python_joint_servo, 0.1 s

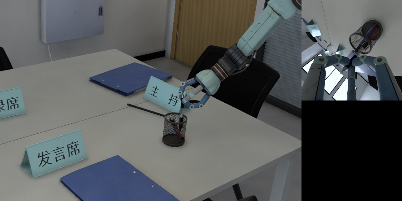R joints 75 33 113 99 42 111, 256 -525 157, 67 -31 -68, 12 94 -32, 8, tips 0 -14 132, 8 5 131, -12 6 132. Torso joints 228. Camera 1399 562 888, -61 -67 -42, -76 65 8
arm.servo_j([1.307, 0.581, 1.966, 1.733, 0.737, 1.932])
arm.gripper.move(0.008)
arm.move_thumb(0.000, -0.014, 0.132)
arm.move_index(0.008, 0.005, 0.131)
arm.move_middle(-0.012, 0.006, 0.132)
torso.move(0.228)

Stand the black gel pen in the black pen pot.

arm.servo_j([1.298, 0.625, 1.966, 1.791, 0.740, 1.865])
arm.gripper.move(0.000)
arm.move_thumb(0.000, -0.009, 0.129)
arm.move_index(0.009, 0.004, 0.131)
arm.move_middle(-0.006, -0.001, 0.127)
